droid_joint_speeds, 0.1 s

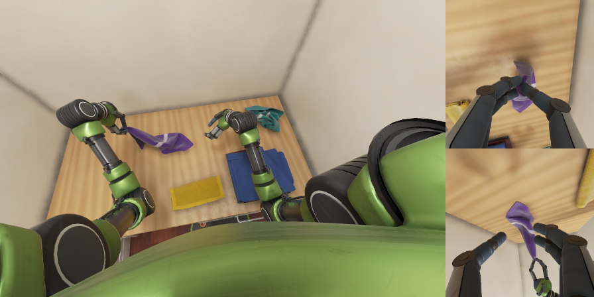R joints -10 -3 121 10 -66 -134, 522 -39 1001, 17 65 -74, -95 32 6, 44, tips 0 -31 146, 12 30 146, -12 30 147. L joints 19 17 112 22 -89 154, 583 343 1041, 9 0 -100, 96 -26 8, 0, tips 0 9 145, 12 -4 147, -12 -8 145. Torso joints 678. Base. Head -12 64. Camera 94 -12 1662, 43 -9 -90, -21 -98 0

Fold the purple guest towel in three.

[0.20, -0.01, 0.04, 0.17, -0.06, -0.18, 0.65, 0.000, 0.000, 0.000, 0.000, 0.000, 0.000, 0.000, 0.000, 0.000, -0.16, -0.05, 0.07, -0.10, 0.03, 0.12, 1.00, 0.000, 0.000, 0.000, 0.000, 0.000, 0.000, 0.000, 0.000, 0.000, 0.000, -0.005, 0.066, 0.00, 0.00, 0.00]
